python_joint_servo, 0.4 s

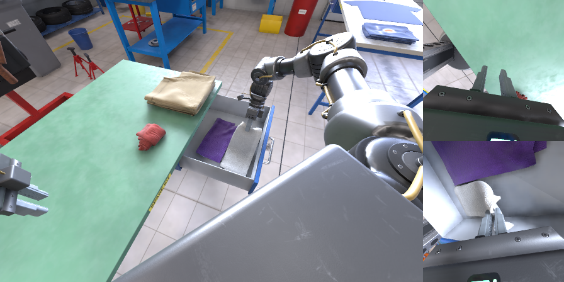R joints 89 51 -125 72 -60 31 -102, 479 -460 746, -21 31 -93, 52 -77 -37, 7. L joints 132 35 -120 137 -63 20 -83, 386 240 1001, 0 0 -100, 100 0 0, 28. Torso joints 678. Base. Head -30 54. Camera 113 -37 1365, 51 -29 -81, -50 -87 0
right.servo_j([1.547, 0.895, -2.176, 1.252, -1.044, 0.547, -1.774])
right.gripper.move(0.007)
left.servo_j([2.310, 0.615, -2.103, 2.387, -1.097, 0.356, -1.449])
left.gripper.move(0.028)
torso.move(0.678)
base.move(0.000, 0.000, 0.000)
head.move(-0.525, 0.942)

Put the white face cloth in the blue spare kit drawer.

right.servo_j([1.446, 0.777, -2.244, 0.940, -1.025, 0.744, -1.920])
right.gripper.move(0.005)
left.servo_j([2.310, 0.616, -2.103, 2.389, -1.097, 0.356, -1.448])
